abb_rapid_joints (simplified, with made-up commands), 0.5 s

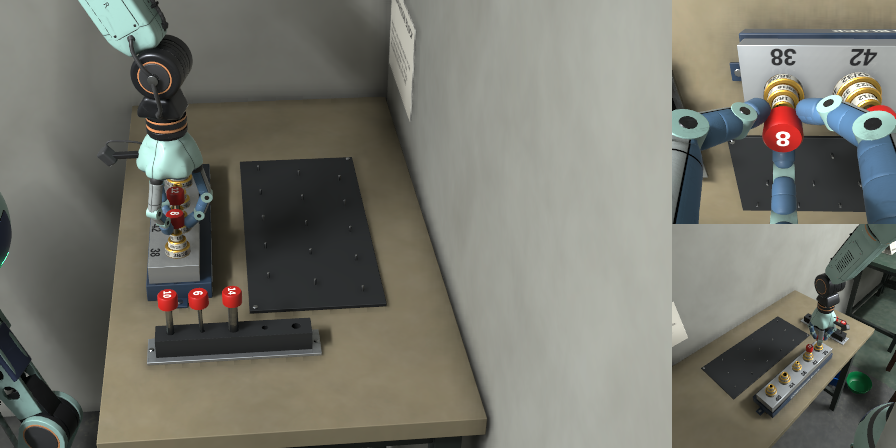R joints -5 18 124 -2 31 -74, 383 35 112, 1 -1 -100, 14 99 -1, 24, tips 0 -20 146, 16 9 146, -18 10 146. Torso joints 292. Base. Camera 1002 -1280 1028, -22 81 -54, 96 27 1
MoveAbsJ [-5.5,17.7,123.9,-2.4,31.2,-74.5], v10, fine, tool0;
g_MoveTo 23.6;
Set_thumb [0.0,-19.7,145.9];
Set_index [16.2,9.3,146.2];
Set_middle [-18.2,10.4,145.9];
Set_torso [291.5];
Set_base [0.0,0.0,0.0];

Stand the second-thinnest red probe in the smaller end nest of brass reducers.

MoveAbsJ [-4.0,11.7,119.3,-1.5,41.8,-76.9], v150, fine, tool0;
g_MoveTo 34.0;
Set_thumb [0.0,-24.2,146.1];
Set_index [21.0,12.1,146.4];
Set_middle [-21.8,12.9,146.2];
